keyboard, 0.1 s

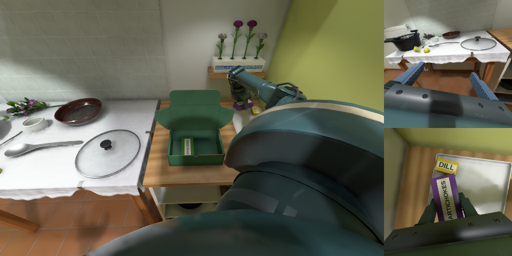R 286 464 691, 39 91 16, 39 0 -92, 51. L -512 415 -66, -25 24 94, 92 37 15, 110. Base. Head -46 43. Camera 545, 0 68 73, 100 0 0

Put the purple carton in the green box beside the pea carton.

R> a5 r10 s14 q3 x6
